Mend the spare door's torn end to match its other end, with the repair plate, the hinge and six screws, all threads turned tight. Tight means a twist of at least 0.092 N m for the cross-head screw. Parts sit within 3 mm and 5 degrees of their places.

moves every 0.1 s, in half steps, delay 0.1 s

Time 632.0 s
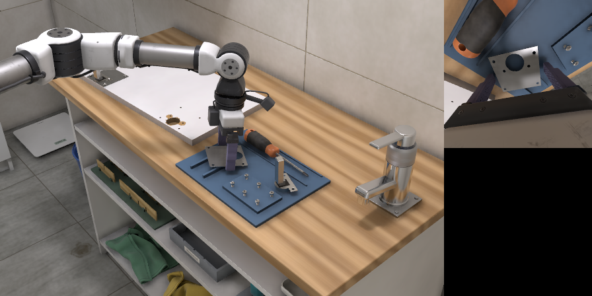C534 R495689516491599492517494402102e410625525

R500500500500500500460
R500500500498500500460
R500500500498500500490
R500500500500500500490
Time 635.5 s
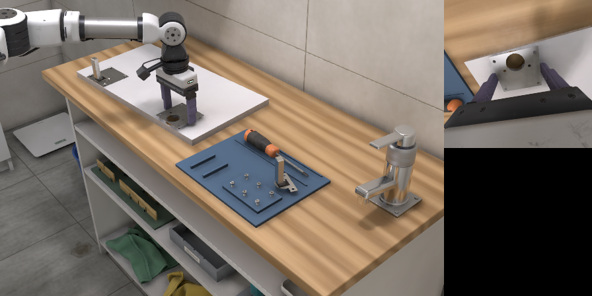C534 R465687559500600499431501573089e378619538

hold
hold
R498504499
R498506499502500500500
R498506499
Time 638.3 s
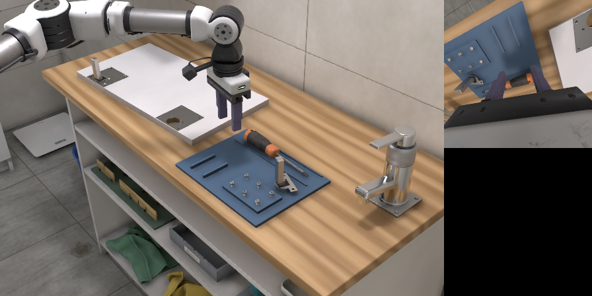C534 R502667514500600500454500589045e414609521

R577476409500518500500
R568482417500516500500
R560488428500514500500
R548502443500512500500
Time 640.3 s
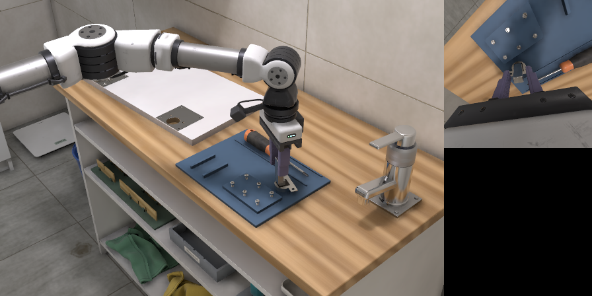C534 R523678487500600500469501595032e434616502

R500516500
hold
hold
R500500500500500500468
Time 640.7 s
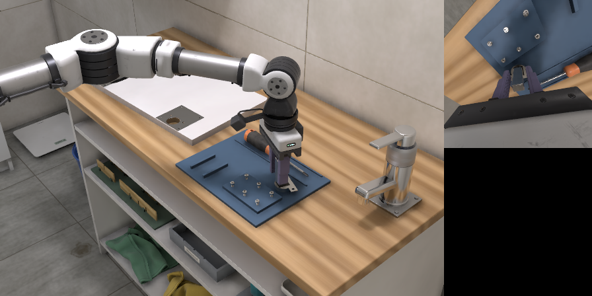C534 R523682487500600500469500595032e434618502

hold
hold
hold
hold
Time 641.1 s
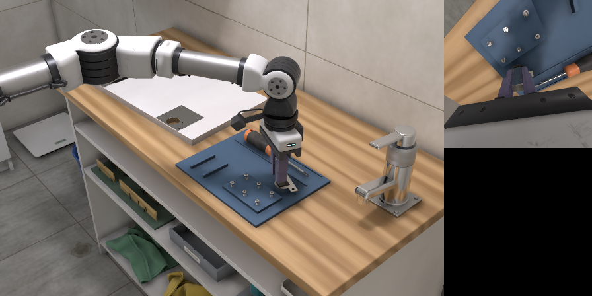C534 R523682487500600500469500595018e434618502

hold
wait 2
R500482498
R497462503
R481448521500498500500
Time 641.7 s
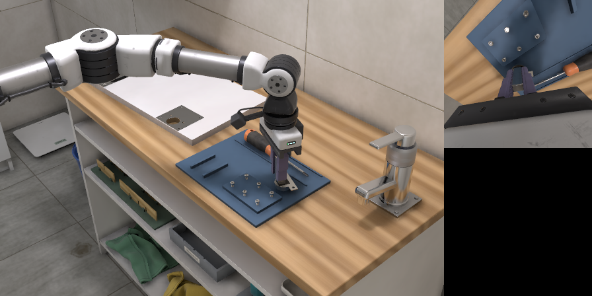C534 R523680487500600499469501595018e434618502

R461446543500494500500e460480547
R438462567500492500500e437486569
R418484586500490500500e423486579
R410496594498486500500e412488577
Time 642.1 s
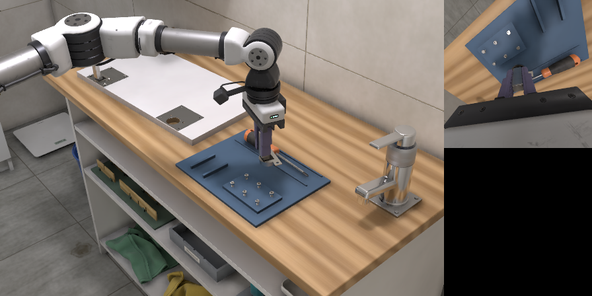C534 R510671500501600500464500593018e421612516

R408498595499484502500e408498570
R410496594499482502500e406494560
R409498592500478500500e404492552
R410500594500476500500e406500546
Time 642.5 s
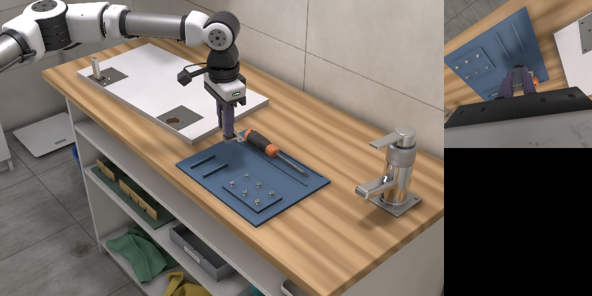C534 R493670518501600500453501588018e405611527

R410498594500478502500e410496536
R411500592499480502500
R417500588500482500500
R425500580500484500500
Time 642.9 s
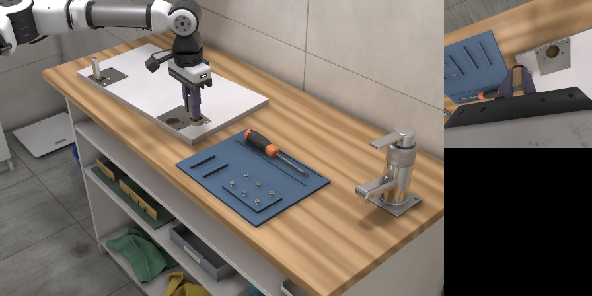C534 R474670538501600500439501580018e385611535

R434506568500486502500
R451520551500490502500
R465532535500492500500
R482534519
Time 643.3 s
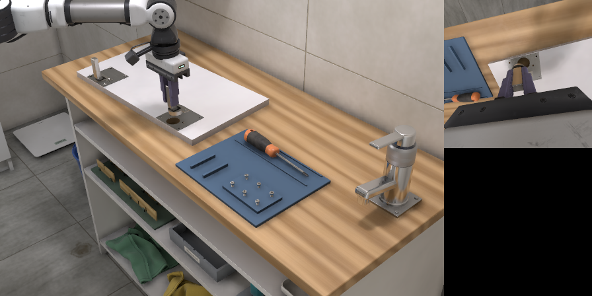C534 R461673551500600500432500574018e372611538

R493528506500498500500
R500516500
hold
hold
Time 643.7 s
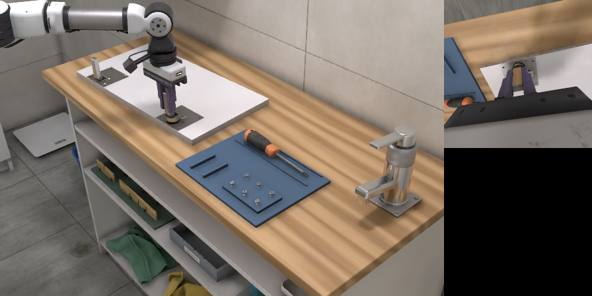C534 R459678553500600500431500572018e370614538

hold
R500504500
R498508499
R498510499
R500510500502498500500
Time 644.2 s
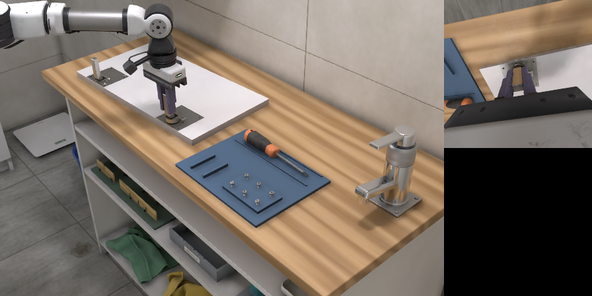C534 R459679552500600500431500572018e370615539

R500510500
R500512500500500500500
R500512500
R500508500
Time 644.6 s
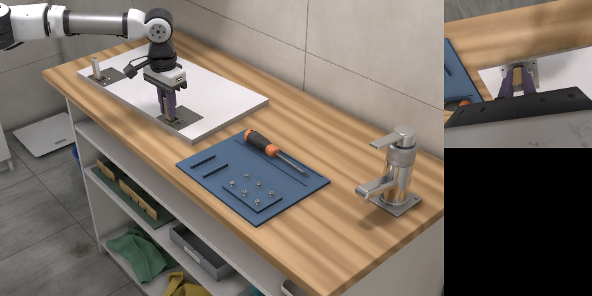C534 R459682552500600500431500572018e370615539

R500504500
hold
hold
R500504500500500500511
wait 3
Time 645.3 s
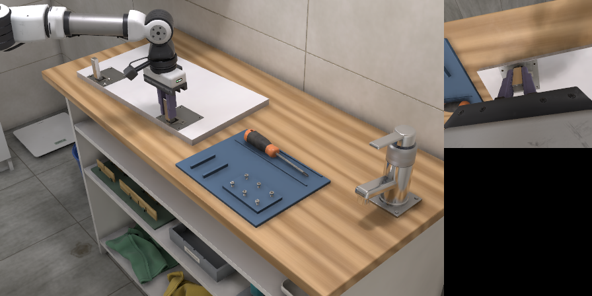C534 R459682552500600500431500572018e370616539

hold
hold
R500488500
R500470500
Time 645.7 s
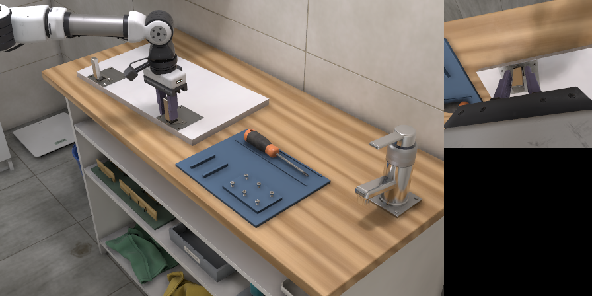C534 R459682552500600500431500572029e370616539

R500446500
R500422500500502500500
R516418482500506500500
R544436446500512500500
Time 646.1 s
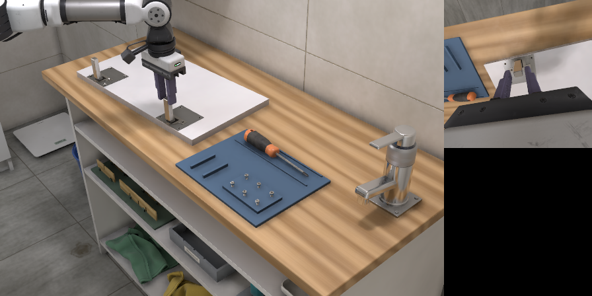C534 R460667551501600500432500573029e370608538

R568464415500520502491
R579490402500528502500
R582504398498536500500
R582508398498542500500
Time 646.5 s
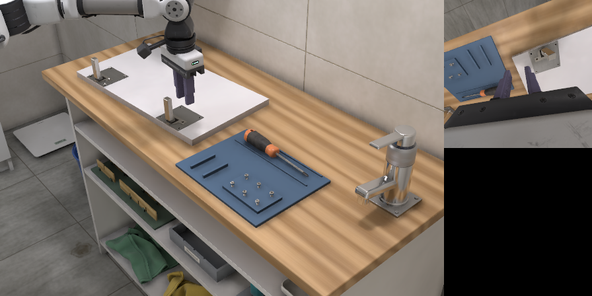C534 R476663531500600500448500586025e386606534

R582508398500548498500
R581508396500554498500e588516464
R580510398500556500500
R579514400500554500500
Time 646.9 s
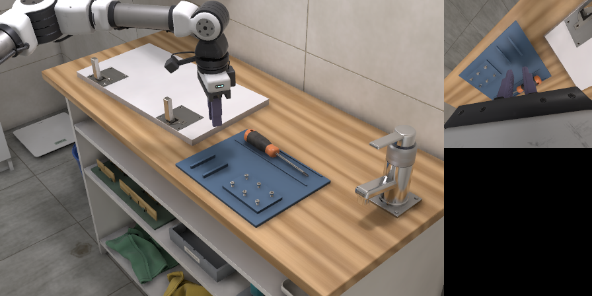C534 R494665509500600500485500599020e406609527

R568528415500548498500
R550548436500542498500
R532562461500534498500
R516564482500526498500
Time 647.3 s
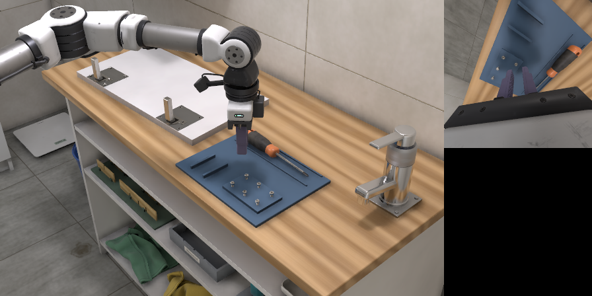C534 R505672495500600500514500599020e417612520

R505556495500520500500
R500542498500512500500
R500526500500506498500
hold
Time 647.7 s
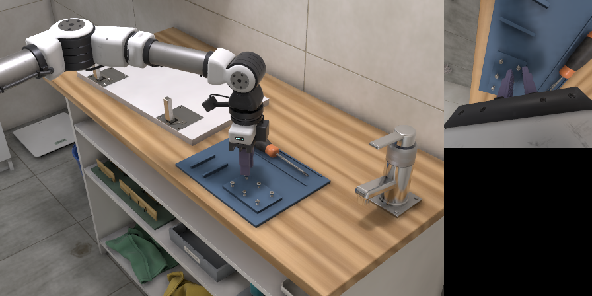C534 R506683494500600500527500596020e419618518

R500500500500500500500
hold
R500500500
R499504502
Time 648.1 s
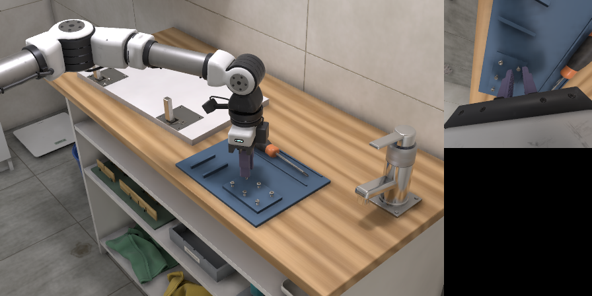C534 R506684494500600499527500596020e419619518

R499512502
R499516502
R500512500
R500506500
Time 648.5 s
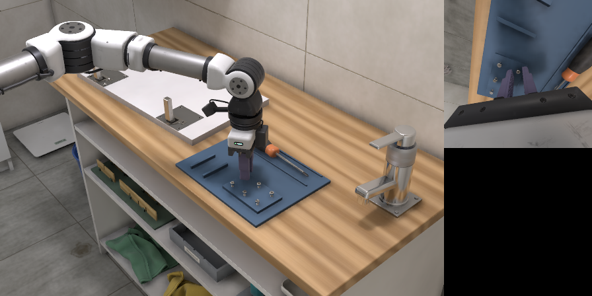C534 R506686494500600499527501596020e419620518

hold
R500502500500500500480
R500500500
hold
hold
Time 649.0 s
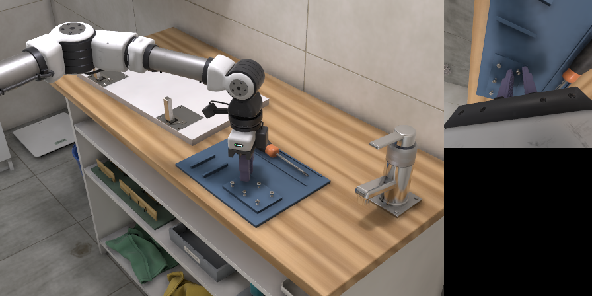C534 R506687494500600499527501596020e419620518

hold
hold
hold
hold
